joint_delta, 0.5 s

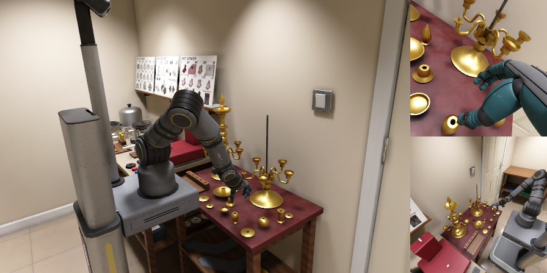R joints 89 47 49 140 -36 -9 -12, 367 -84 116, 1 29 -96, 100 -3 1, 52, tips 12 7 105, 21 72 106, 5 71 105. Torso joints 582. Base. Camera -271 -860 704, 51 80 -31, 83 -55 -6

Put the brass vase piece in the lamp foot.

R489611413467440475446501t500500500i500500500m500501500
